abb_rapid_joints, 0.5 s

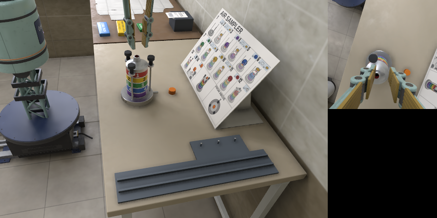R joints 47 36 101 0 43 32, 558 -565 228, 0 0 -100, 98 20 0, 34. Torso joints 151. Base. Camera 430 -1359 632, 22 72 -66, 97 -23 7
MoveAbsJ [46.9,36.1,100.7,0.1,43.2,31.7], vmax, fine, tool0;
g_MoveTo 33.7;
Set_torso [151.4];
Set_base [0.0,0.0,0.0];

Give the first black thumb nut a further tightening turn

MoveAbsJ [46.6,37.3,98.2,0.1,44.5,-9.4], vmax, fine, tool0;
Set_base [-0.1,-0.1,0.0];
